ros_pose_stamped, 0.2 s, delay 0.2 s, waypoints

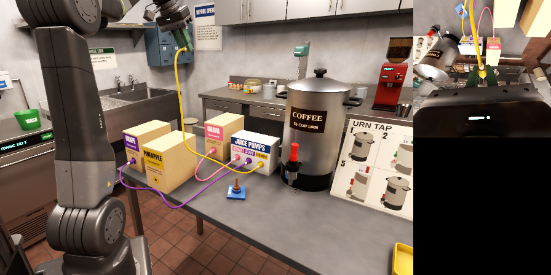R 402 377 1382, 41 15 -90, -58 81 -13, 17. Camera 182 -461 1396, 29 88 -38, 94 -33 -4
pose: {position: {x: 0.4021, y: 0.3775, z: 1.3821}, orientation: {x: -0.310, y: 0.924, z: 0.007, w: 0.222}}
gripper: {position: 0.0174}

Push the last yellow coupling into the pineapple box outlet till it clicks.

pose: {position: {x: 0.3339, y: 0.4195, z: 1.2975}, orientation: {x: -0.191, y: 0.960, z: 0.028, w: 0.204}}
gripper: {position: 0.0002}
